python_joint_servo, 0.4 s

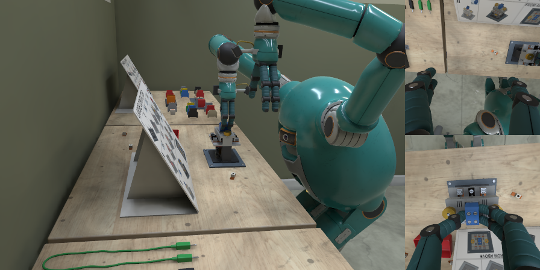R joints 150 41 -86 99 122 -86 -1, 400 46 129, -1 0 -100, 1 100 0, 18, tips 0 -18 145, 12 17 146, -12 17 146. L joints 35 140 22 96 -38 104 -59, 375 315 275, 0 0 -100, 0 -100 0, 126, tips 0 75 145, 12 -74 147, -12 -74 147. Torso joints 347. Base. Camera 639 1083 443, -15 -94 -32, -99 14 3
right.servo_j([2.615, 0.711, -1.501, 1.728, 2.133, -1.503, -0.024])
right.gripper.move(0.018)
right.move_thumb(0.000, -0.018, 0.145)
right.move_index(0.012, 0.017, 0.146)
right.move_middle(-0.012, 0.017, 0.146)
left.servo_j([0.616, 2.443, 0.387, 1.683, -0.660, 1.811, -1.027])
left.gripper.move(0.126)
left.move_thumb(0.000, 0.075, 0.145)
left.move_index(0.012, -0.074, 0.147)
left.move_middle(-0.012, -0.074, 0.147)
torso.move(0.347)
base.move(0.000, 0.000, 0.000)

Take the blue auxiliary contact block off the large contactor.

right.servo_j([2.626, 0.712, -1.489, 1.713, 2.143, -1.521, -0.030])
right.gripper.move(0.002)
right.move_thumb(0.000, 0.018, 0.123)
right.move_index(0.012, -0.011, 0.132)
right.move_middle(-0.012, -0.010, 0.132)
left.servo_j([0.617, 2.442, 0.386, 1.683, -0.660, 1.811, -1.027])
